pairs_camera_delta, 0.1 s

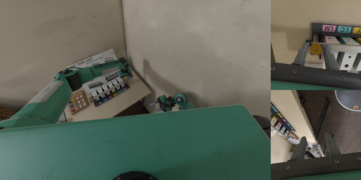R 131 130 663, -67 39 63, 48 87 -2, 44. L -92 -103 874, -1 49 87, -88 41 -24, 38. Base. Head -6 61. Camera 826, 0 -49 -87

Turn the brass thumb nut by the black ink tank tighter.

R: position x=+0 y=+0 z=+0 rotation rx=+0.0 ry=+0.1 rz=+0.0 | L: position x=+0 y=-1 z=-1 rotation rx=+0.0 ry=+0.0 rz=-0.1 | base forward=+0 left=+0 turn_left=+0.0 | head pan=+0.1 tilt=+0.0
